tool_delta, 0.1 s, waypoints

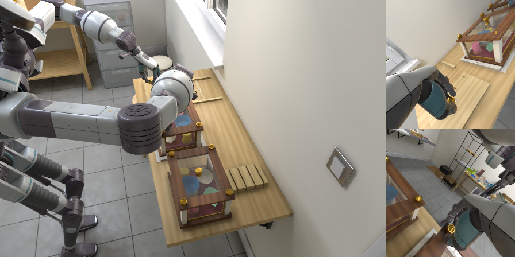R -128 899 920, 0 100 0, -83 0 -55, 27, tips 21 34 153, 34 82 154, 8 81 154. L -234 968 1390, 0 100 0, -99 0 16, 16, tips 22 -39 153, 34 -74 154, 9 -77 155. Base. Camera 1067, 1 70 72, 100 -1 0

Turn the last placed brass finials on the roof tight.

R500500500500499501499t500500500i500499500m500500500 L582472462500500455485t500490498i499504499m499507498 B500500500
